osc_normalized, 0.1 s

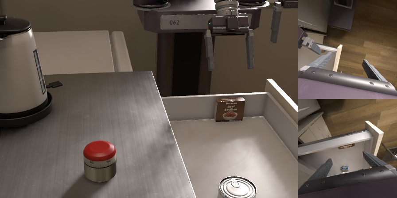R 448 3 937, 53 -1 -85, 0 100 -1, 110. L 428 194 1012, 0 0 -100, 0 100 0, 110. Camera 1555 -401 1416, -88 13 -46, 13 99 2

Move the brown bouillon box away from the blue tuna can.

done
